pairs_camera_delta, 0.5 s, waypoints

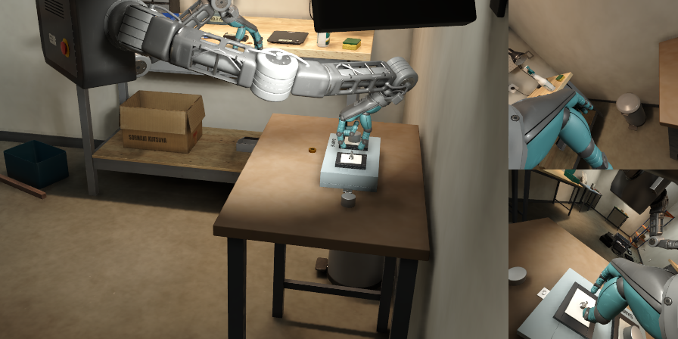R 264 -67 1665, -1 90 43, -98 -9 16, 18, tips 15 24 125, 15 70 126, 6 43 74, -10 41 66. L -26 -415 2189, -1 91 42, -82 23 -52, 96, tips 15 12 123, 21 -106 124, 4 -106 125, -13 -107 122. Base. Camera 740, 1 -91 -42

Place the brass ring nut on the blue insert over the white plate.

R: position x=+0 y=+0 z=+0 grip=-15 thumb thumb_x=+0 thumb_y=+10 thumb_z=+0 index index_x=+0 index_y=-11 index_z=+0 middle middle_x=+0 middle_y=+0 middle_z=+0 ring ring_x=+0 ring_y=+0 ring_z=+0 | L: position x=+0 y=+0 z=+0 | base forward=+0 left=+0 turn_left=+0.0
